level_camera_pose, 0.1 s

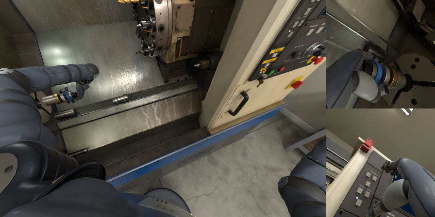R 468 114 375, -39 0 92, 0 -100 0, 96, tips 15 -12 123, 21 106 124, 4 106 125, -13 107 122, -28 104 102. L -546 451 465, -96 3 -28, -3 -100 -1, 41, tips 18 -26 123, 22 -82 125, 4 -82 127, -13 -69 122, -28 -71 109. Base. Head 22 50. Camera 700, 0 77 64, 100 0 0
R617529344461500592500400500096t500500500i500500500m500500500r500500500l500500500 L364613366404503472497400499041t500500500i500500500m500500500r500500500l500500500 B500500500 E500500

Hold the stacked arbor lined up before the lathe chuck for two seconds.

R617528343461500592500400500096 L361611364404502472498400500026t501470488i498529494m501520495r501503499
